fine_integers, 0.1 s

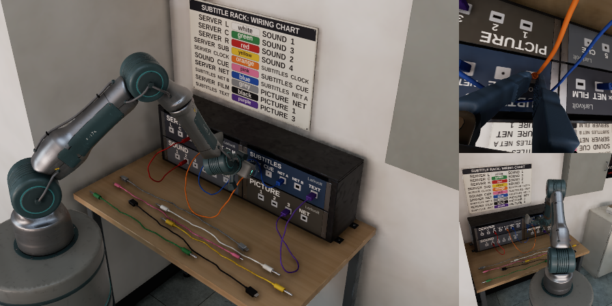R 657 -337 181, 84 -6 -54, 16 98 14, 9. Base. Camera -738 -980 1170, 76 40 -52, 46 -89 -1
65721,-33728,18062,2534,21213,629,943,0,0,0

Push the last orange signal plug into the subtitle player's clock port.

66133,-33741,18137,2392,20596,534,725,4,1,0
